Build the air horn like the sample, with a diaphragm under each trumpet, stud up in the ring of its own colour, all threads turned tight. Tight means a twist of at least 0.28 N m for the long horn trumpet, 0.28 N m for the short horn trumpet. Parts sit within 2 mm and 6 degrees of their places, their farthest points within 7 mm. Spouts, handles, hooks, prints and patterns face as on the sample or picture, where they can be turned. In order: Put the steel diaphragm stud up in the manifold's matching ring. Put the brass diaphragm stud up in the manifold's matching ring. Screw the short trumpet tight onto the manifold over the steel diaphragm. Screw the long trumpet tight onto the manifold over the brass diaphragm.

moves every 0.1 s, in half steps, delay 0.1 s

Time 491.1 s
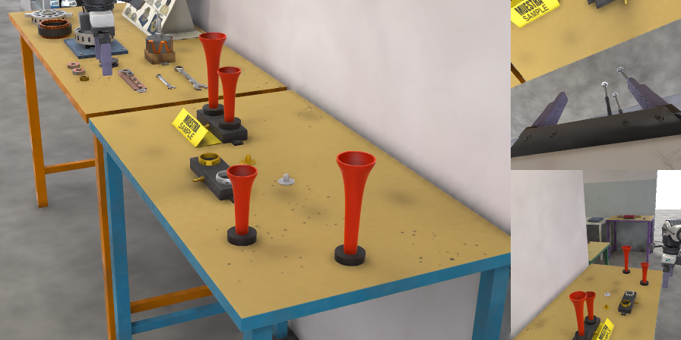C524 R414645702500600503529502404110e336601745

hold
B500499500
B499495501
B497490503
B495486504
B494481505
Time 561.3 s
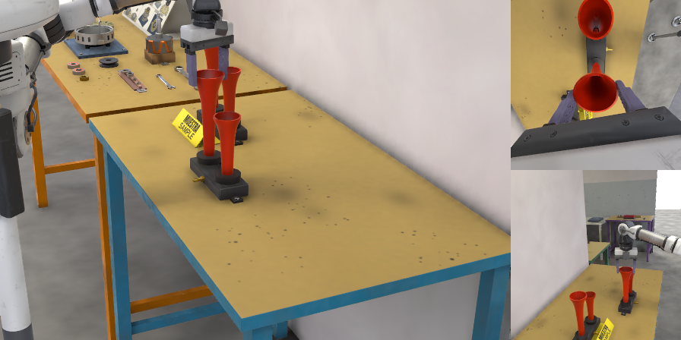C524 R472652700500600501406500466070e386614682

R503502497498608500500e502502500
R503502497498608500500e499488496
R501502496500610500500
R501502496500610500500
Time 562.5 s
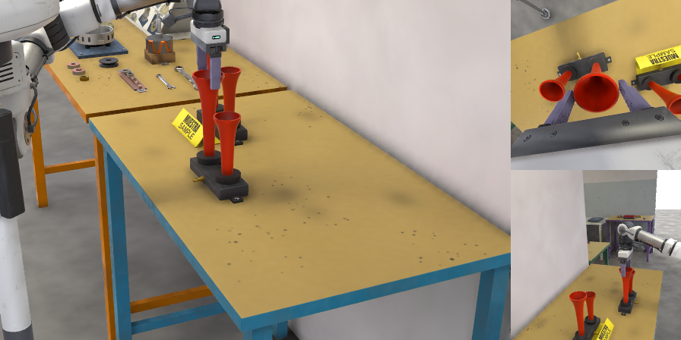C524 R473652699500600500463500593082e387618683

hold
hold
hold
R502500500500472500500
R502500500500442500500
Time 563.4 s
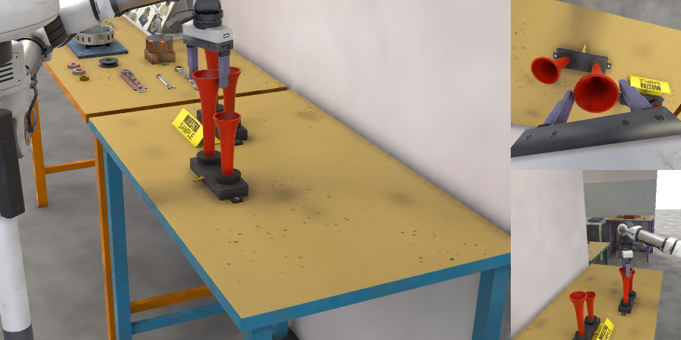C524 R472652699500600500413500549082e386615682

R500500500500392502500
R500498500498390502500
R500500500498390500500
R500500500500392500500
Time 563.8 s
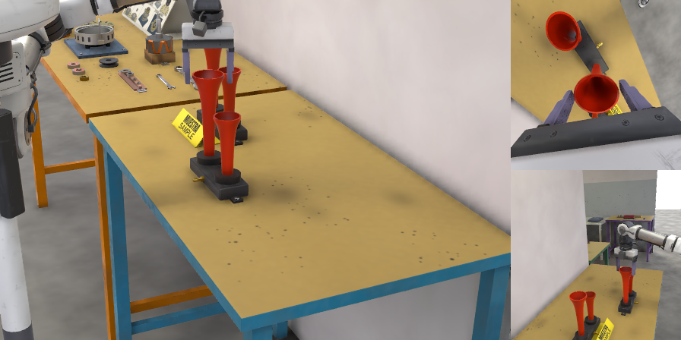C524 R472652700500600500404500471082e386611681

R500500500500392500500
R500500500500390500500
R500500500500390500500
R500498500498392502500
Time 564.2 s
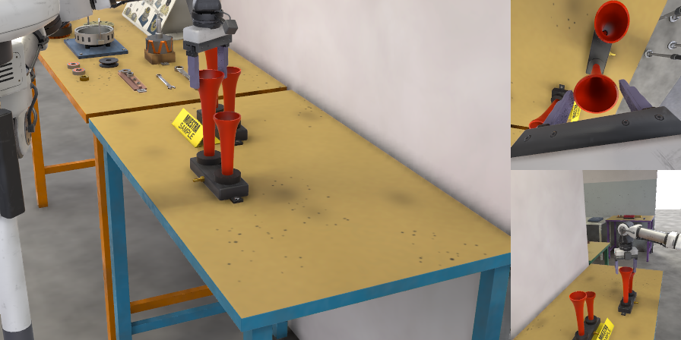C524 R472652700500600501465501406082e385606679

R500498500498392500500e502494498
R500500500500390500500
R500502500500390500500e500502502
R500500500500392500500e501508504
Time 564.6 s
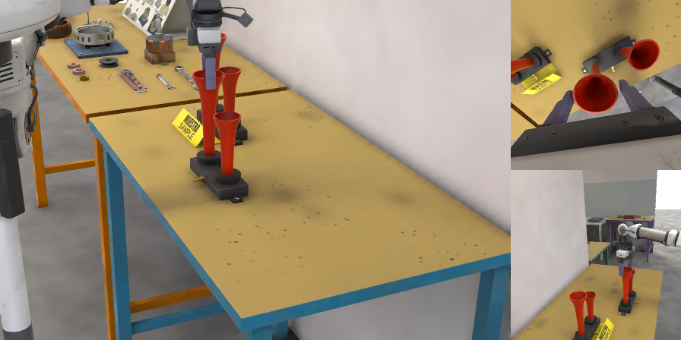C524 R472652700500600501544500410082e385604679

R502500500498392500500
R500500502498390502500e502500500
R500498500498390502500e502500500
R500500500500392500500e500496498
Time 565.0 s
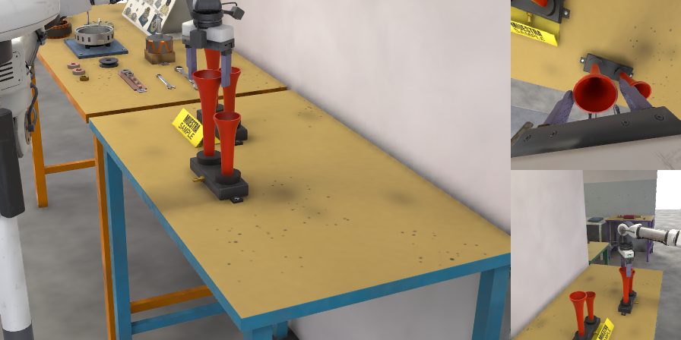C524 R473652700500600500592500461082e385605679

R500500500500392500500e500504502
R500500500500394502500
R500500500500408502500e500496498
R500500500500430500500e499510504
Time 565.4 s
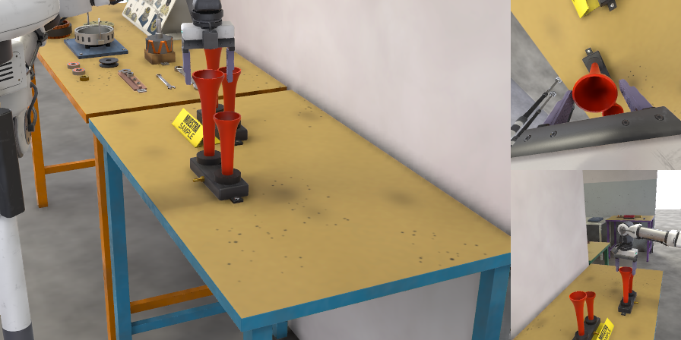C524 R473652700500600500593500538082e385604679

R500502500500460500500
hold
R500500500500498500500
hold
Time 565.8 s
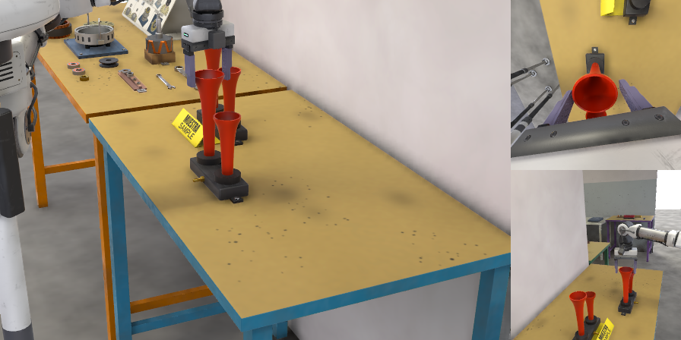C524 R473652700500600501580500560082e385605679

R500500500500500500496
R498500500
R498500498500500500485
hold
hold
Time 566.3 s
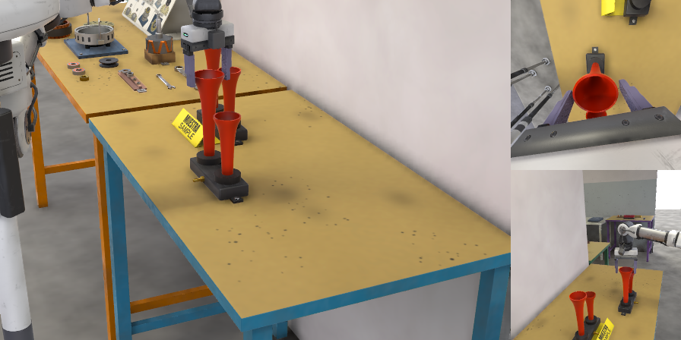C524 R472652699500600500580500560082e385605679

hold
hold
hold
R498500500500504500500
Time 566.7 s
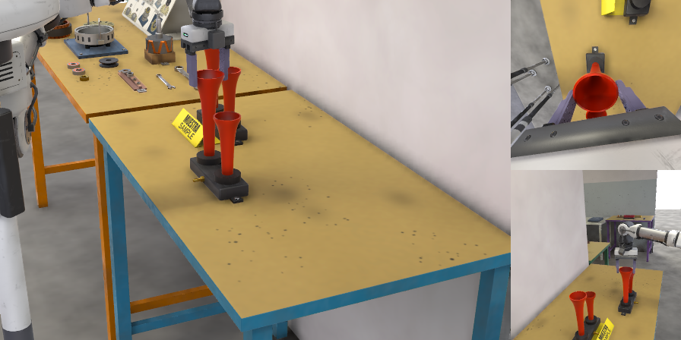C524 R472652699500600500580500560071e385605679

R498500500500526500495
R500500500500552500500
R500500500500576500500e502524509
R500500500500594500500
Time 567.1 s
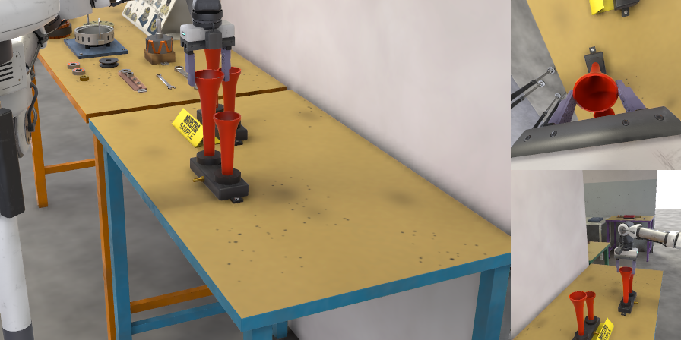C524 R472652699500600500596500528070e385608680

R500500500500600498500
R500500500500602498500
R500500500500602498500
R500500500500602498500
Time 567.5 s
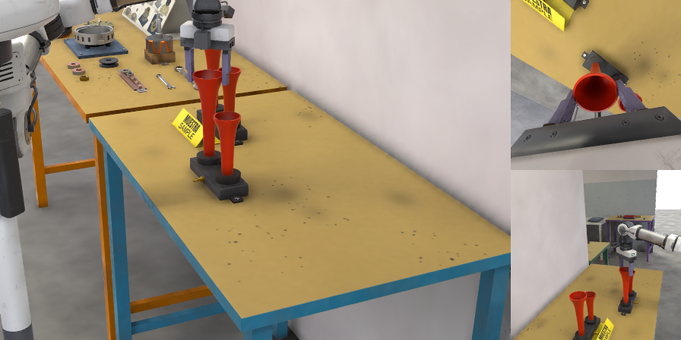C524 R472652699499600500589501455070e386612682

R502500500500602498500
R502500500500602498500
R502500500501602496500e496496499
R502500500501602496500
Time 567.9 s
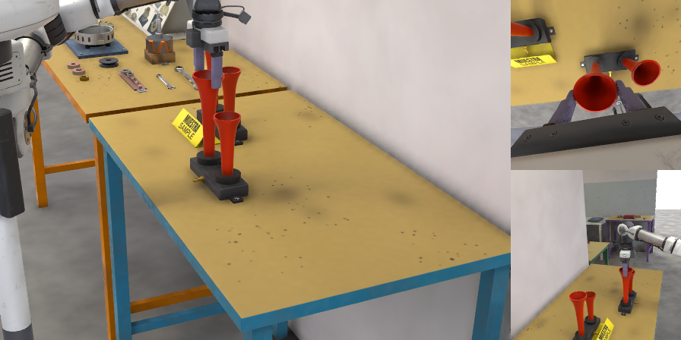C524 R472652700499600500534501406070e386614682

R502500498500602498500
R502500498500602498500e500508502
R502500498500604498500e497490497
R502500498500604498500
